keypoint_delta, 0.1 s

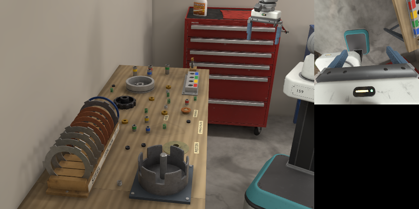R 449 407 1466, 0 100 0, -82 0 57, 110. Base. Camera 666, 0 44 90, 100 0 0

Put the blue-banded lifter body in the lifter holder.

R501500501 B531499493
